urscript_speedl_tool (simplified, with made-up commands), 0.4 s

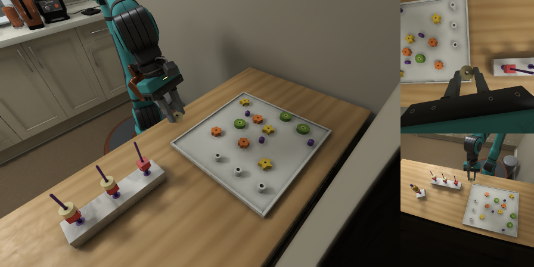R -90 364 455, 28 94 -20, -59 1 -81, 30. Camera 540, -4 70 72, 100 6 0

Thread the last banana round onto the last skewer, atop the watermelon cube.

speedl(in_tool([-0.021, 0.131, -0.056, -0.04, 0.01, 0.09]), a=5)
rq_move(192)
